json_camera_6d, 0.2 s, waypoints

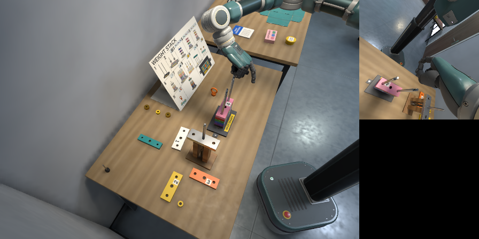R 209 -155 776, -1 67 74, 88 36 -31, 0, tips 33 78 94, 29 110 121, 5 40 64, -10 37 59, -22 37 55. Base. Camera 868, -4 -57 -82
{"arm": {"position": [0.209, -0.155, 0.776], "rotation": [0.476, -0.647, 0.596, 0.879, 0.358, -0.313], "gripper": 0.000, "thumb": [0.033, 0.078, 0.094], "index": [0.029, 0.110, 0.121], "middle": [0.005, 0.040, 0.064], "ring": [-0.010, 0.037, 0.059], "little": [-0.022, 0.037, 0.055]}, "base": [0.000, 0.000, 0.000]}

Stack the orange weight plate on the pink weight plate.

{"arm": {"position": [0.206, -0.125, 0.747], "rotation": [0.583, -0.602, 0.545, 0.811, 0.464, -0.355], "gripper": 0.000, "thumb": [0.032, 0.078, 0.095], "index": [0.028, 0.109, 0.121], "middle": [0.005, 0.040, 0.064], "ring": [-0.010, 0.037, 0.059], "little": [-0.022, 0.037, 0.054]}, "base": [0.000, 0.000, 0.000]}
